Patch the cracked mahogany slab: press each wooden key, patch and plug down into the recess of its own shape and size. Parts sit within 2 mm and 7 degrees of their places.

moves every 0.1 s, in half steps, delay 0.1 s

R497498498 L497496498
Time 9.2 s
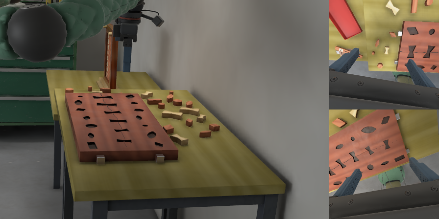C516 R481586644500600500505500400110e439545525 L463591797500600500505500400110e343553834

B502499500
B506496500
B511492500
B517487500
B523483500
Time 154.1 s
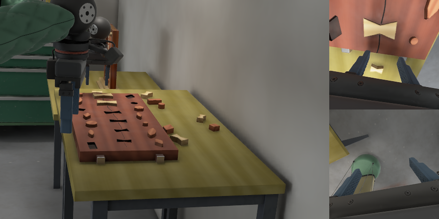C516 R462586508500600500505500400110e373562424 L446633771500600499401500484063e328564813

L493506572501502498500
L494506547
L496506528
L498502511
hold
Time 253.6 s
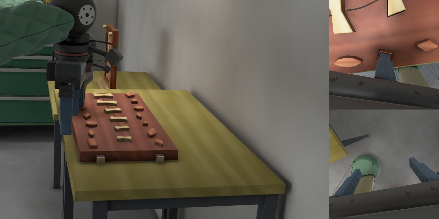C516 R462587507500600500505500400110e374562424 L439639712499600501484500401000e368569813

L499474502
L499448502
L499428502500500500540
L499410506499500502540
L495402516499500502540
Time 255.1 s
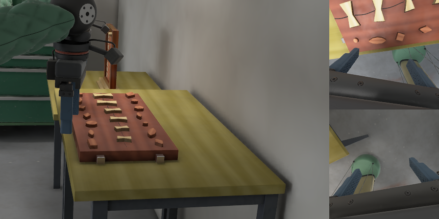C516 R462586508500600500505500400110e373562424 L435607726498600500485500401110e347564815

hold
hold
L498498499
L497498498
hold
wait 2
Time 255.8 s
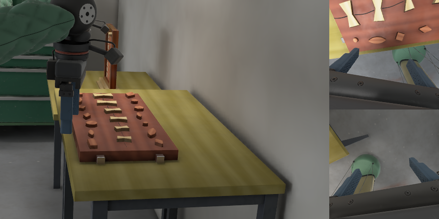C516 R462586508500600500505500400110e373562424 L434607726498600500485500401110e347564815

hold
hold
hold
hold
hold
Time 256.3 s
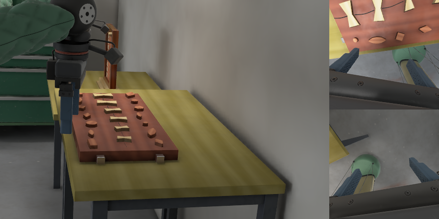C516 R462586508500600500505500400110e373562424 L434607726498600500485500401110e347564815

hold
hold
hold
hold
hold
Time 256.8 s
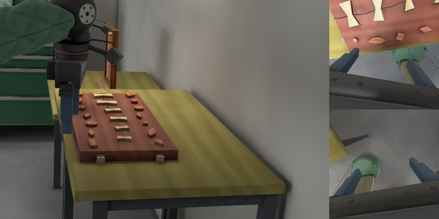C516 R462586508500600500505500400110e373562424 L434607726498600500485500401110e347564815

done
